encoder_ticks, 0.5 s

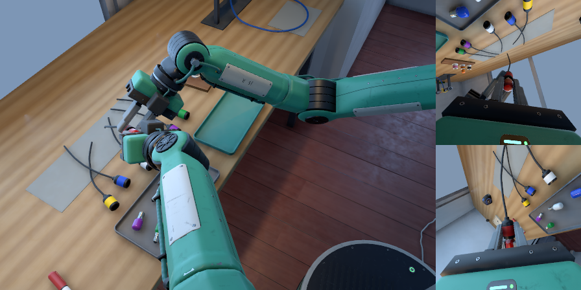R joints 58 2 -27 73 -135 78 93, 796 20 1006, 47 59 -66, -65 -27 -71, 25. L joints 111 27 -122 94 -136 26 -128, 769 42 1020, 74 -44 -51, 65 66 37, 21. Torso joints 581. Camera 457 411 1578, 20 -57 -80, -95 -33 0
2712,2073,1740,2884,510,2932,3104,25,3309,2355,662,3117,497,2342,588,21,581

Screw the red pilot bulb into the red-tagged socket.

2714,2072,1738,2882,509,2935,3106,13,3310,2358,662,3121,494,2342,587,40,581
